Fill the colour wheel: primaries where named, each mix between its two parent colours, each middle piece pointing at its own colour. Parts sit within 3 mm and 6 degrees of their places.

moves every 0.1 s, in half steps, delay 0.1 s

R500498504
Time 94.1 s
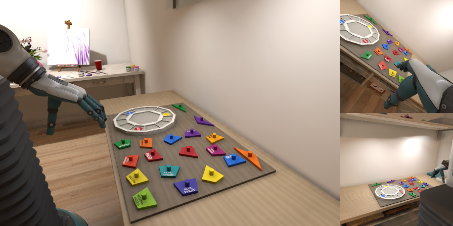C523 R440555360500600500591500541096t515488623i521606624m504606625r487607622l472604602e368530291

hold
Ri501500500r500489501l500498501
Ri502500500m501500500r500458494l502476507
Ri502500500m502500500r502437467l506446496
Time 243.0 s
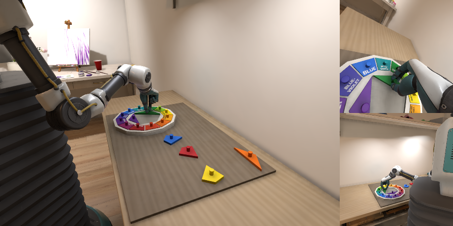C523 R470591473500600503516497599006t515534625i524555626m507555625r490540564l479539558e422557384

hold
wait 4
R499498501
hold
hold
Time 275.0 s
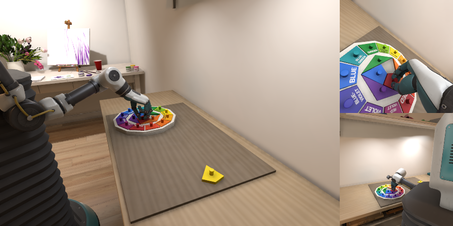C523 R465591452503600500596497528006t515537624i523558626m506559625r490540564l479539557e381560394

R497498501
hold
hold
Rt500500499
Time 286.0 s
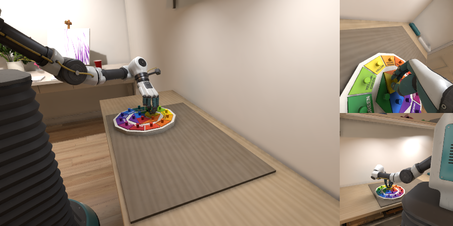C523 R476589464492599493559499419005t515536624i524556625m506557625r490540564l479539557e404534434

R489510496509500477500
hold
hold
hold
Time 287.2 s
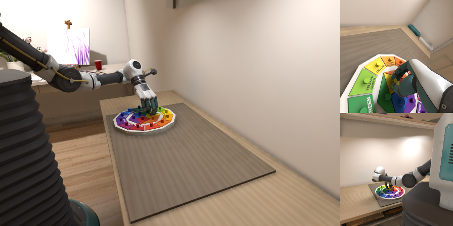C523 R475590464504600498559496419018t515530624i524562625m506564625r490540564l479539558e399539431

R497468498r500500501
R493466492500494500500
R488468481500488500500
R477464464500474500500
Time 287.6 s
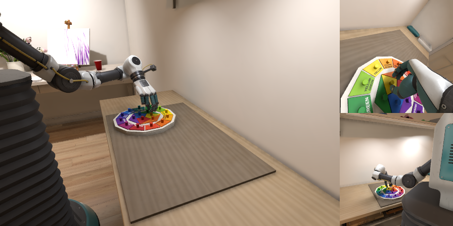C523 R475585463504600498561496421022t515528624i524565625m506565625r490540566l479539559e398541429

R467458446499462502500
R459454432499454502500
R454450420499448502500
R449448413499444502500
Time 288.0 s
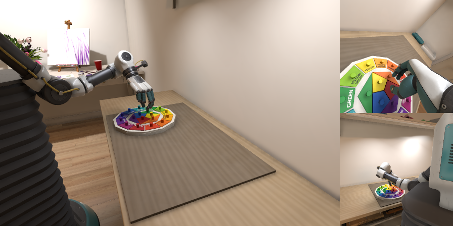C523 R469578453503600499578497437022t515528624i524565625m506565625r490540566l479539559e388552416

R446446406498438503500
R443444402500434504500
R444442401501432503500
R446444406501436503500
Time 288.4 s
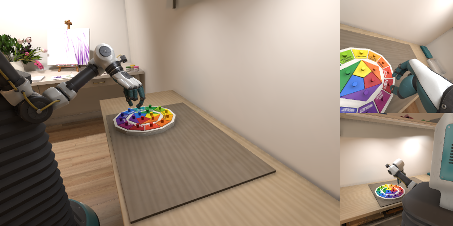C523 R459568435501600499596499473022t515528624i524565625m506565625r490540566l479539559e380560395

R451442421499444502500
R464424447499462502500
R479420472500478500500
R491474492502492501500
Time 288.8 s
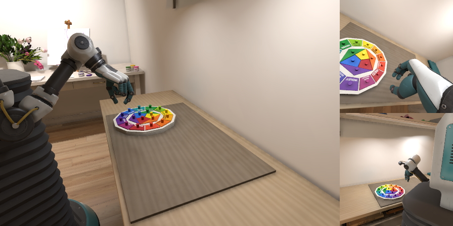C523 R451556421501600500600499505022t515528624i524565625m506565625r490540566l479539559e387559375

R497536501
R496550502499500502500
R499522502
hold
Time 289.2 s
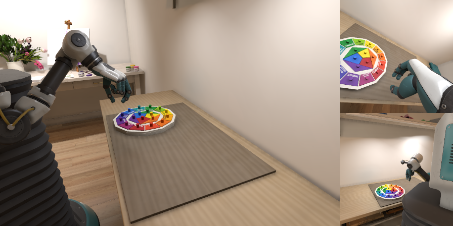C523 R450560421500600500600500508022t515528624i524565625m506565625r490540566l479539559e384559371

hold
hold
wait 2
R498498503
R500498504
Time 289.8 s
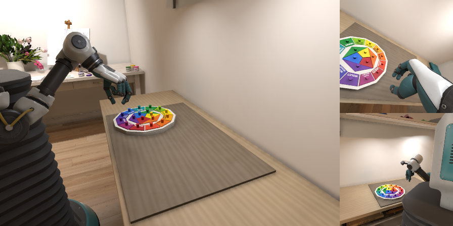C523 R451560421500600500600500508022t515528624i524565625m506565625r490540566l479539559e384559371

hold
hold
hold
hold
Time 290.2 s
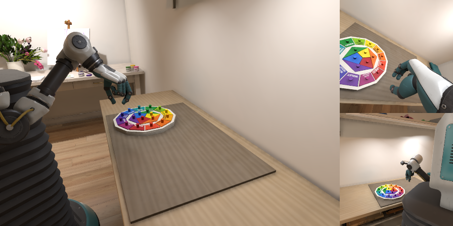C523 R451560421500600500600500508022t515528624i524565625m506565625r490540566l479539559e384559371

hold
hold
hold
hold
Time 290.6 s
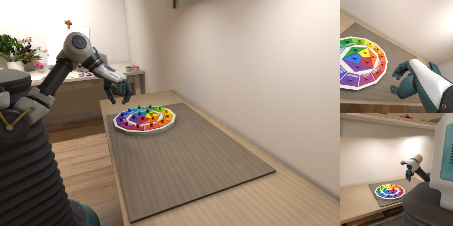C523 R451560421500600500600500508022t515528624i524565625m506565625r490540566l479539559e384559371

hold
hold
hold
hold
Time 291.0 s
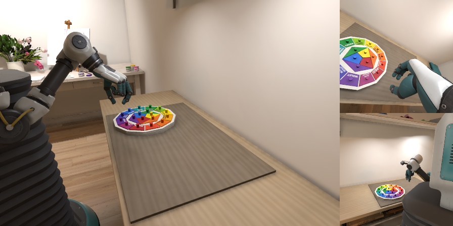C523 R451560421500600500600500508022t515528624i524565625m506565625r490540566l479539559e384559371

done
